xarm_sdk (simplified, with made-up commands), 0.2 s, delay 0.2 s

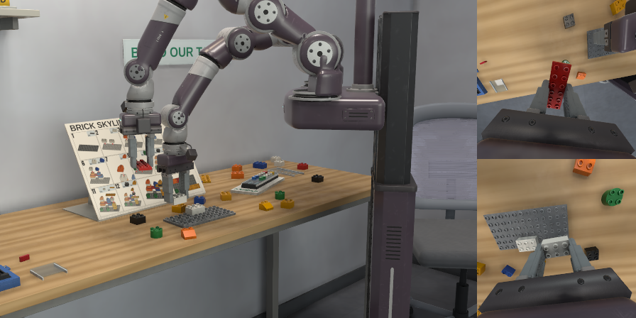R 446 123 853, 0 -1 -100, 54 84 -1, 46. L 482 290 981, 0 0 -100, -85 -52 -1, 31. Base. Camera -12 1624 1261, 18 -96 -19, -98 -18 -1
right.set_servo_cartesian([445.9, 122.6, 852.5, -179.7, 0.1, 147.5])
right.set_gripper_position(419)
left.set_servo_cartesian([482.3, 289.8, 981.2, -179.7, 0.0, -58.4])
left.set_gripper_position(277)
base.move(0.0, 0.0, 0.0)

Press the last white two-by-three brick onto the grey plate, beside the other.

right.set_servo_cartesian([448.1, 132.0, 823.2, -180.3, 0.1, 144.5])
right.set_gripper_position(329)
left.set_servo_cartesian([482.3, 289.2, 981.4, -179.7, 0.1, -58.4])
left.set_gripper_position(0)
base.move(0.0, 0.1, 0.0)
